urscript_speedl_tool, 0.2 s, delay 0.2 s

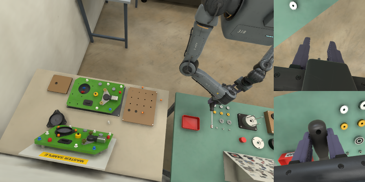R 623 1031 371, -1 100 1, 98 1 -18, 33. L 794 993 463, 0 100 0, -57 0 82, 39. Base. Camera 1135, 5 92 40, 100 -5 0

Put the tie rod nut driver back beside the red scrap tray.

speedl(in_tool([-0.005, -0.001, 0.146, 0.00, 0.00, 0.00]), a=5) # right
rq_move(252) # right
speedl(in_tool([0.000, 0.000, 0.000, 0.00, 0.00, 0.00]), a=5) # left
rq_move(148) # left
set_base([0.000, 0.000, 0.00])
